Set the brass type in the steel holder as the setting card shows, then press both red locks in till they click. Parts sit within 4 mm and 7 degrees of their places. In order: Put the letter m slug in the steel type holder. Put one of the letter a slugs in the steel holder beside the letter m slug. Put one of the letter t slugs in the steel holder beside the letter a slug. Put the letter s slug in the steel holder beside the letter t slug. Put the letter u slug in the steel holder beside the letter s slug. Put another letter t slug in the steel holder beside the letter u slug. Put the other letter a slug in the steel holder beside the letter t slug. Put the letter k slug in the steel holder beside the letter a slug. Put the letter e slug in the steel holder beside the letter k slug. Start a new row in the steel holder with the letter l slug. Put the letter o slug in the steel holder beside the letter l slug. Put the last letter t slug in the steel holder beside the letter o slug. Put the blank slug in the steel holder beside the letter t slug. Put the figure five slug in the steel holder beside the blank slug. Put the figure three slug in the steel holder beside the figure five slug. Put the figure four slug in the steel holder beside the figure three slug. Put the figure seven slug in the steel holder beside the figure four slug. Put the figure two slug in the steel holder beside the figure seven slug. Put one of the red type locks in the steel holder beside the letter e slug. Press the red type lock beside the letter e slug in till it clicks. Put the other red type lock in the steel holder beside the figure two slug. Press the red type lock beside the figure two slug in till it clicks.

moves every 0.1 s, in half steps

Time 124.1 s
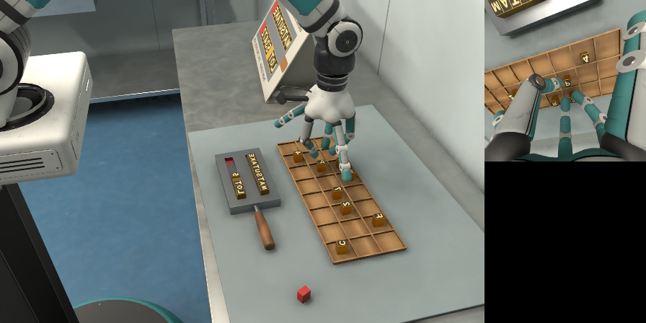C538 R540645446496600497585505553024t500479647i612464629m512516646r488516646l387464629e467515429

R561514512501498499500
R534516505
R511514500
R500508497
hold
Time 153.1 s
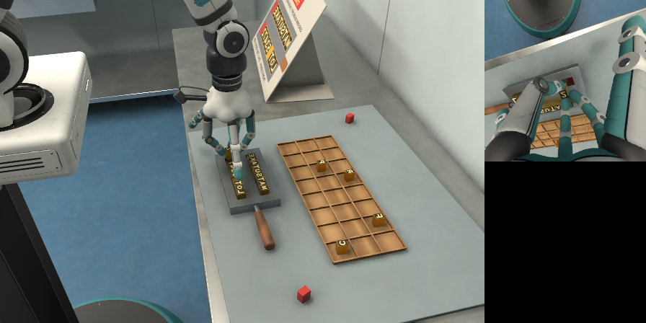C538 R486645450496600498587505549016t500485647i609465633m508512646r490515647l391465633e442494432

hold
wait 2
R500500497
R501502499
R501506499
R500508497
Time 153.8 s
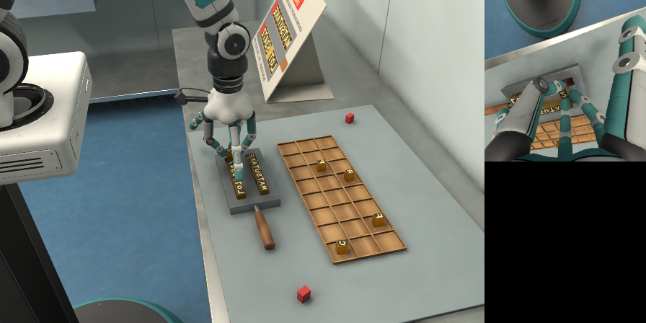C538 R487647450496600498587505549016t500485647i609465633m508512646r490515647l391465633e443495432

R500510494
R498512493
R498514493
R499514496
R499512499
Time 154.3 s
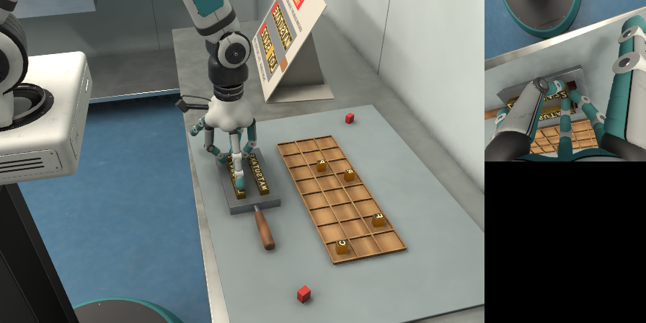C538 R487651449496600498587505549016t500485647i609465633m509512646r490515647l391465633e446497433

R499510499
hold
hold
hold
R500498497t500501500r500499500
Rt500499500r501500500
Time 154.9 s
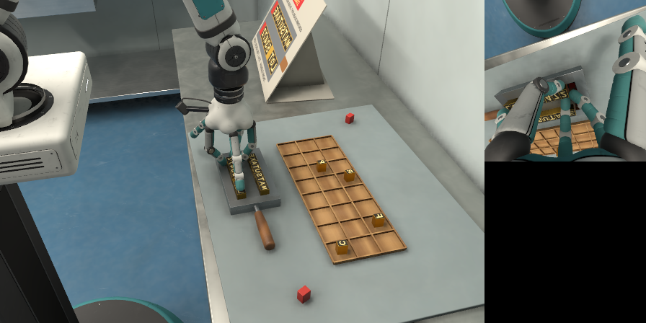C538 R487652449496600498587505549016t500484647i609465633m509512646r490514647l391465633e447498433

Rm500501500r500501500
Rm501501500r499501500
Rt500499500m501502500
Rt500499500m501502500r498502500
Rt500496500m502503500r498503500
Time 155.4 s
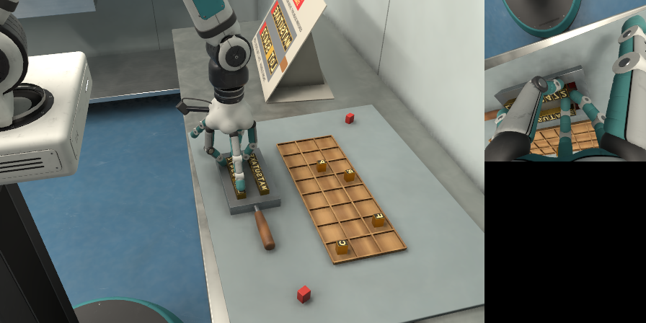C538 R487652449496600498587505549020t500482647i609465633m510513646r489516647l391465633e447498433

Rt500497500
Ri501500499r499501500l499500499
Rt500499499i502499498r500499500l498499498
hold
Ri502499498
hold
R499494499i501500499l499500499
R499478499t500501500i501500499l498500499
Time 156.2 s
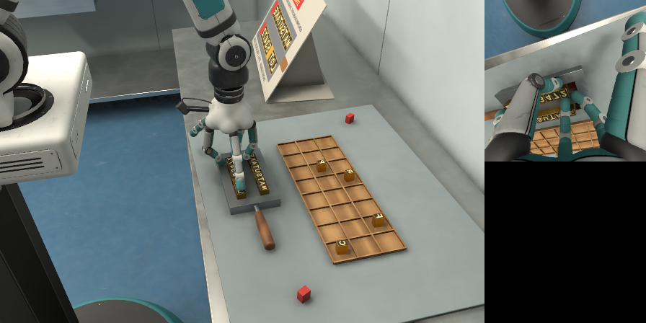C538 R487651449496600498587505549024t500479646i611464631m511515646r488516647l389464631e447498433

R499464499i501500499m501501500
R506466503i501500499l499499499
R519476510i501500499
R544488526500502500500m500500501
R568496542
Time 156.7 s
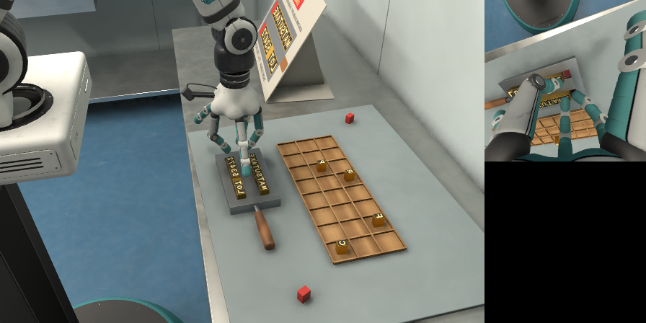C538 R492644453496600498587504549024t500480646i612464629m512516646r488516647l388463630e444496433

R587500554
R598498560
R601498559
R600498561
R601498562501502499500
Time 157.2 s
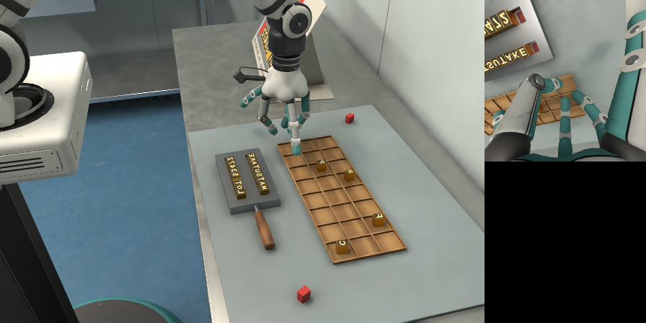C538 R519644469495600497587505549024t500480646i612464629m512516647r488516647l388463630e457509441

R601498562
R598498560
R594498558
R584498551
R573498546
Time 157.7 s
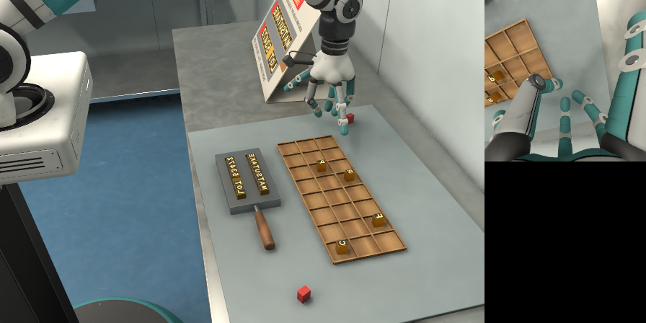C538 R546645485495600497588506548024t500480646i612464629m512516647r488516647l388463630e470530448

R568498542
R560506536
R550514529
R531518519
R514520508
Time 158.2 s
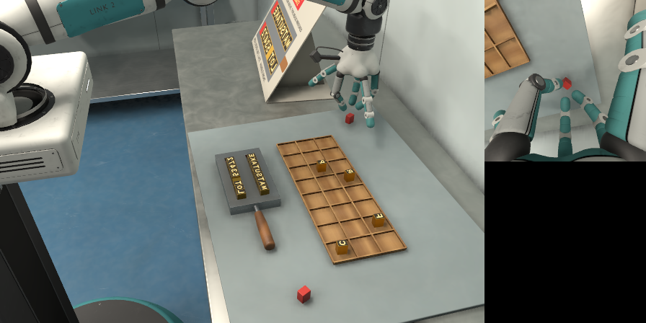C538 R561648495495600497588505548024t500480646i612464629m512516647r488516647l388463630e477555452

R504514501
hold
hold
R497498497
hold
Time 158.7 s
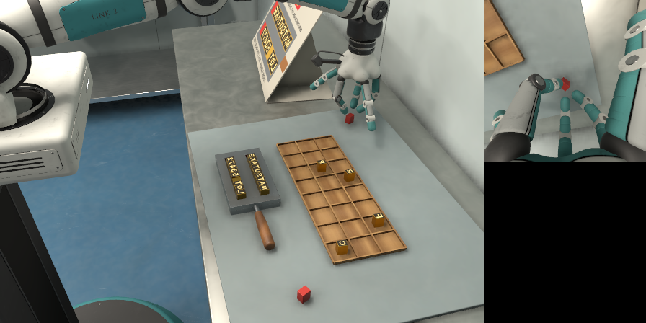C538 R562650495496600498588505548024t500480646i612464629m512516647r488516647l388463630e477558453

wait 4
R499496496
R497496494
hold
hold
R497482497
